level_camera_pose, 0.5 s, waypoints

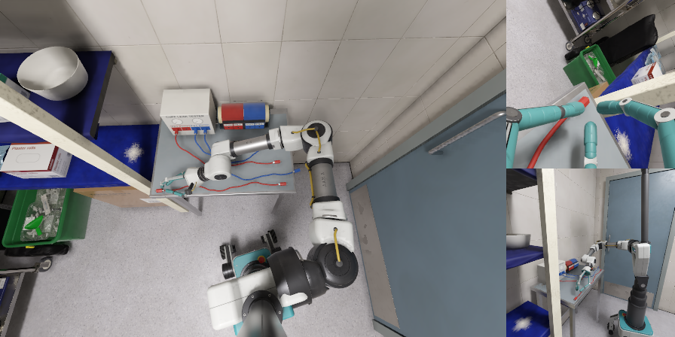R -372 889 258, -86 50 -10, -34 -43 83, 18, tips 0 -15 199, 13 7 200, -13 8 199. Base. Camera 944, 0 93 36, 100 0 0
R407722314414550490466457583018t500500500i500500500m500500500 B500500500

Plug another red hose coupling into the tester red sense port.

R398733313414550489465457583017i500501500
